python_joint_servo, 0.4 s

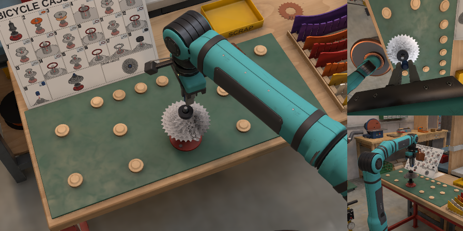R joints -29 -10 100 0 90 111, 492 236 190, 1 0 -100, 99 14 1, 18. Camera -157 408 1143, 53 -11 -84, -24 -97 -2
arm.servo_j([-0.504, -0.175, 1.741, -0.008, 1.568, 1.936])
arm.gripper.move(0.018)

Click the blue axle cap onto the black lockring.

arm.servo_j([-0.520, -0.180, 1.773, 0.000, 1.544, 1.951])
arm.gripper.move(0.000)
